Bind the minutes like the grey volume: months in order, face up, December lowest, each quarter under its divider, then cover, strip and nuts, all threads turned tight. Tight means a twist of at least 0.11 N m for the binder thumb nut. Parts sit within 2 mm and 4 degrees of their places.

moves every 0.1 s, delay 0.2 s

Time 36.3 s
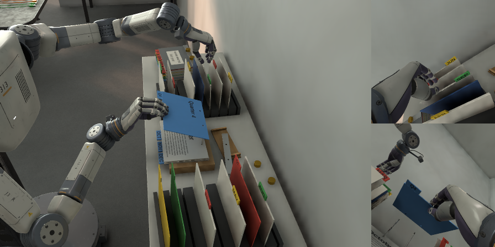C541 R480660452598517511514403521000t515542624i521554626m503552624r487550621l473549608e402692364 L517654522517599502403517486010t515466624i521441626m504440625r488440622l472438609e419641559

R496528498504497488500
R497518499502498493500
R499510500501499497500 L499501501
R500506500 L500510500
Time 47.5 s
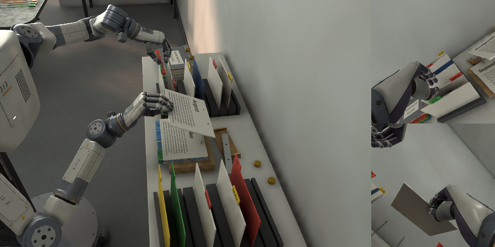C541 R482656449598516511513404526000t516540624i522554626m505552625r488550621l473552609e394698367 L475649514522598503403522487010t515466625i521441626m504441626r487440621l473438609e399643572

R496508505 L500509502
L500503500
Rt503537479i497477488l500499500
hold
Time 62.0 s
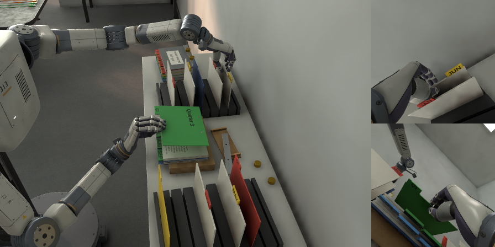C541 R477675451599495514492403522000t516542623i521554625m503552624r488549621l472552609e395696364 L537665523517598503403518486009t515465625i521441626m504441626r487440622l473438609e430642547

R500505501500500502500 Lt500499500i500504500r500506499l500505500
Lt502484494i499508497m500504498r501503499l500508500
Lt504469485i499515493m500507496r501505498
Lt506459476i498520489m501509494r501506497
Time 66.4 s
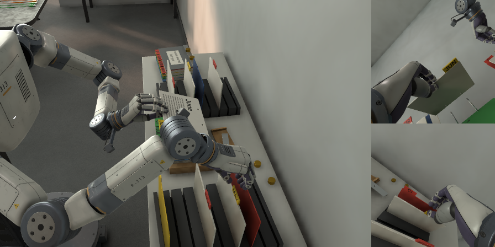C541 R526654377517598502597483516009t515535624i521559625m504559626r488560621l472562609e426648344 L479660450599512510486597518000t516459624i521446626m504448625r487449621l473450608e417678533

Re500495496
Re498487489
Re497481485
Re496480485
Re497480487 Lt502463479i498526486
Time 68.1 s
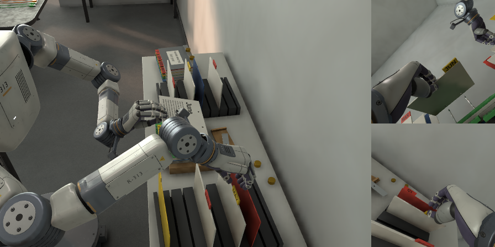C541 R526654377517598502597482516009t515535624i521559625m504559626r488560621l472562609e423633334 L478668451600497507502598518000t516459624i521446626m504448625r487449621l473450608e415681533

R500510500 L500506500t501463479r501502500
R499519500 L500506500
R499524499 L500507500
R500525499 L500507500e501499499
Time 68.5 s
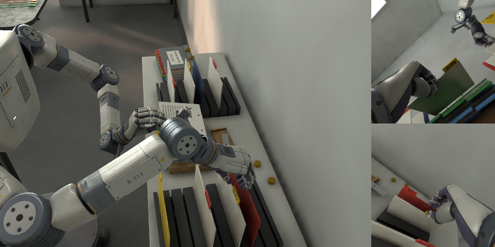C541 R526655377517598502597482516009t515535624i521559625m504559626r488560621l472562609e423634334 L477672451599491506507598518000t516459624i521446626m504448625r487449621l473450608e414682532

R500520500 L500507499500500501500
R499516500t500505500i500495500m500495500r500496500l500495500 L500507499500500502500
R499509500 L500507499500500503500
R498504499i500495500m500494500r500496500l501495500 L500506500500500503500
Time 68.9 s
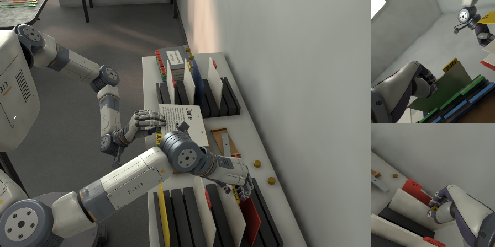C541 R525665377517598502597483516009t515535624i521559625m504559626r488560621l472562609e422638333 L477675451599492506507598518000t516459624i521446626m504447625r488449622l473450608e414682532

Rt500501500i500494500m500495500r500496500l501495500 L500504501
Rt502514495i499493497m500496498r500493500l500494500
Rt504529486i499486493m500493495
Rt506540477i499482490m501491494r501493498l501498499
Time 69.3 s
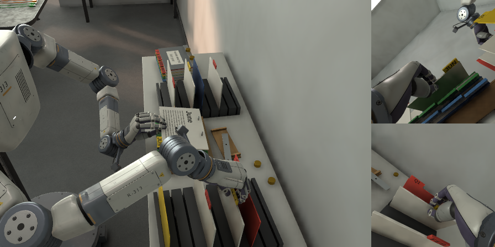C541 R525667377517598503597482516002t515538625i521554626m504554626r488556621l472557609e421639333 L478677451600495506504598518000t516459624i521446626m504448625r488449622l473450608e413683531

Rl502497499
Ri499481491m501490495r501493497 L500502500500500501500t500480492i499514494m500505498r500502499
Rt506537479l501497499 L500505500500500502500t499500500i500501500m500501500r500501500
L500505500500500503500t500502500i500498500m500498500r500498500l500498500
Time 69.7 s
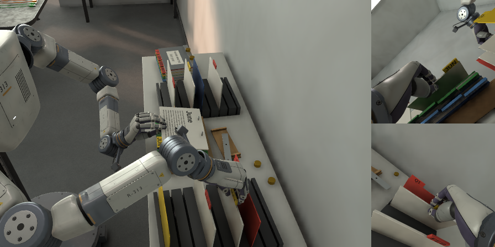C541 R525667377517598502597483516000t515540624i519553625m505553625r488553622l472555610e421639333 L478678451600495506504598518000t516459624i521446626m504448625r488449622l473450608e413683532

Rl501497499 L501503500t500503500i500496500m500496500r500495500l500495500
Lt500506499i500491500m500491500r500492500l499490500
Lt499506499i500494499m500493500r500492500l499491501
L495501499t499506499i501497499m500496500r500494500l499492501
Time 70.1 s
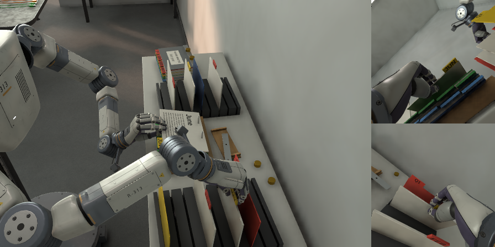C541 R525667377517598502597483517000t515540624i520553625m505553625r487553622l472555610e421639333 L478679451600498506501598518003t516463625i520443626m504446625r488447622l473448608e413683532

L489504499t499504500i501501499
R500495500 L478504497l500497500
R500486500 L467502496
R500473502 L466490497499500503500t500499500e491504504
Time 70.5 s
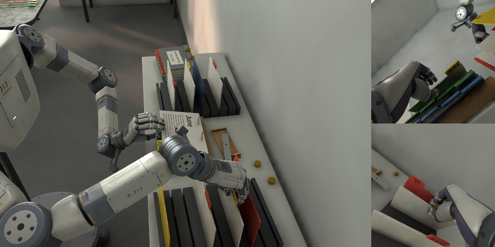C541 R525667377517598502597483517000t515540624i520553625m505553625r487553622l472555610e421639333 L476680450600498506501598518016t515470624i521438625m504439625r488439622l472438609e412684532

R498462504501500498500t505537479m499491495r502492496 L475471500497499510500t500497500e496499507
R493454510501499495500 L492455505496497516500m500501500r500501500l500502500e503493509
R487455519500497492500 L509450512496497518500t502485496i499507498m500504499e509488509
R482457526500495489500i499478489m501492496r500498499l500499500 L519451519495497518500t501495499i500502500m500502500l500501500e513482511
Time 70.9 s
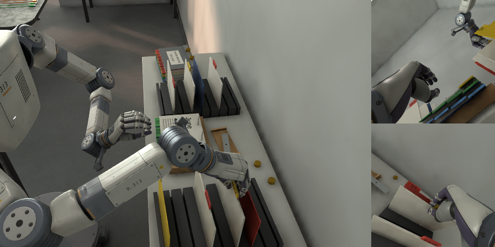C541 R525658377518598503597482517000t515540624i520553625m505553625r487553622l472555610e422636333 L464676450600504507495598517016t515470624i521439625m504439625r488439622l472437609e409686534

R480458530500494488500 L523456526495498519500t502484494i499508497m500505498e513479514
R478459532500493487500 L523463532495498519500t499501501i500499501m500501500e511476518
R477461534500493486500 L522469537495498520500t500491497i500505498m500503498e508474522
R476469536501494484500 L520475541496497520500t499507503i500497501m500498501e504472525
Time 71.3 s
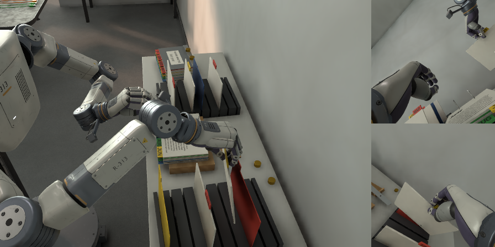C541 R519640387531595504592469522000t516541624i520554626m504552625r488550621l473552609e421631331 L470658457595531510469594510002t516460622i521443624m504442625r488440622l472438609e413679538

R474481539502496482500t503535480l500499500 L520480545496497520500t499508503i500497501m500497501e500469529
R474496541502498482500 L519485546496497519500e496468531
R474506543502500481500 L520487547495497520500e493468531
R474512543503501481500 L520490546495497520500e491470527
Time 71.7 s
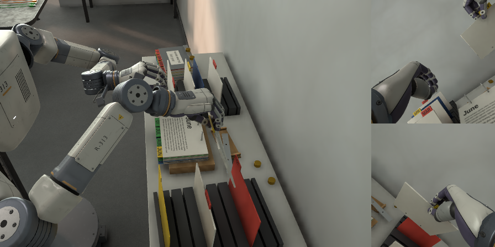C541 R511627401551586507581450529000t516541624i520554626m504552625r488550621l473551609e420631330 L478648473582556510444583504003t515461623i521443624m504443625r488440622l472438609e415668548

R474515542503501480500 L521493545495497520500e490472524
R474517541503501480500 L521496543495497520500e491475520
R475519540503501481500 L521499542495497520500
R475522539503501481500 L522503540495497520500
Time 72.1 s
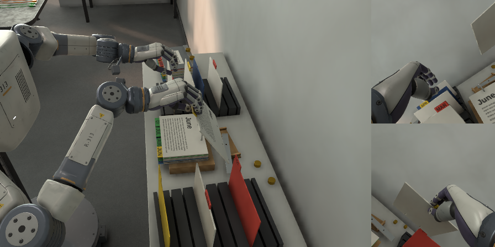C541 R501630419572569509565429527000t516541624i520554626m504552625r488550621l473551609e421643334 L486644491564577510423564497009t515465624i521441625m504441625r488440622l472438609e412656559

R475527538503501480500t502535480i499477488l500499500e495546529 L523506540495498520500
R475531534503501480500e491543527 L523509538495498519500
R476534531503501481500e487542526 L523511538495497519500
R477537528503501483500e484540525 L519514531496498516500
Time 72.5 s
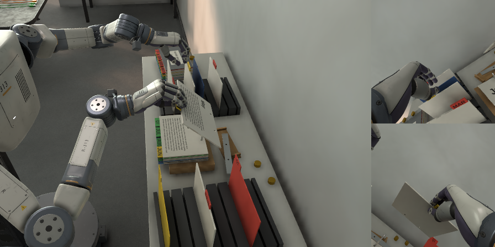C541 R492638435587548510544413523000t516541624i520555626m504552625r488550621l473551609e421660345 L495646507539592506409540491009t515465624i521441625m504441625r488440622l472438609e411648564

R478540527502501483500e483536524 L512518520498499510500
R481536523502501485500e486527521 L505517509500499504500
R484528518501501488500
R490516510501501493500t501535480m501493497l501499499
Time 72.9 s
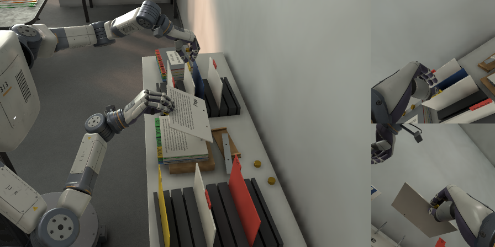C541 R482654448597522510520404520000t516541624i521555626m504552625r488550621l473550609e414679358 L502652520518598502402518487009t515465624i521441625m504441625r488440622l472438609e412647563

R496507504 L500500499500500500500
R500501500500500499500
L500500500
R500499500
